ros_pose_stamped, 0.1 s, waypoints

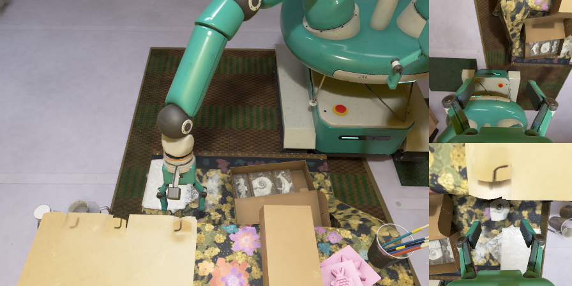R 592 -540 79, 30 2 -95, 5 -100 0, 76. L 470 -70 363, 0 0 -100, 0 -100 0, 96. Camera 996 -440 834, -62 -3 -78, -4 100 -1
right_pose: {position: {x: 0.5918, y: -0.5403, z: 0.0790}, orientation: {x: -0.988, y: -0.025, z: -0.154, w: 0.006}}
right_gripper: {position: 0.0759}
left_pose: {position: {x: 0.4698, y: -0.0695, z: 0.3633}, orientation: {x: -1.000, y: 0.000, z: 0.001, w: 0.000}}
left_gripper: {position: 0.0960}

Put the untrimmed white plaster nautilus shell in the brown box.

right_pose: {position: {x: 0.5922, y: -0.5406, z: 0.0807}, orientation: {x: -0.988, y: -0.024, z: -0.152, w: 0.004}}
left_pose: {position: {x: 0.4697, y: -0.0698, z: 0.3635}, orientation: {x: -1.000, y: 0.000, z: 0.000, w: 0.000}}
